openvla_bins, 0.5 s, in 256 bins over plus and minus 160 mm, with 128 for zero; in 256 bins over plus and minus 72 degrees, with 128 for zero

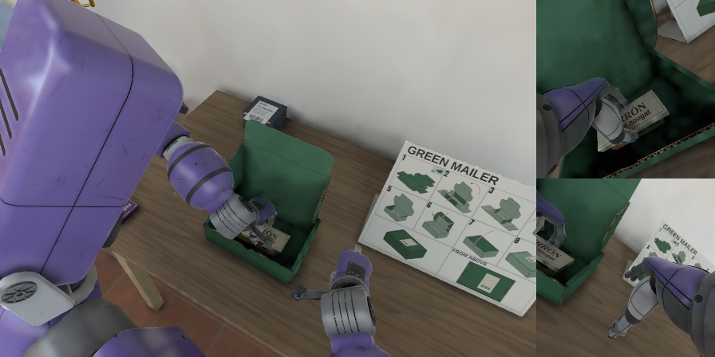R 157 217 706, 2 51 86, 45 -77 45, 96, tips 15 -12 123, 24 104 125, 6 106 125, -10 40 66. L -18 138 848, -6 64 76, -48 65 -59, 49, tips 15 -15 124, 24 -78 126, 7 -78 125, -10 -42 56. Base. Camera 788, 6 -63 -77

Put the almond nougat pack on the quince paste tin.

128 128 128 128 128 128 255 128 128 128 128 128 128 128 128 128 128 128 128 128 132 132 128 128 128 92 125 154 137 130 113 132 128 115 132 128 127 127 128 128 128
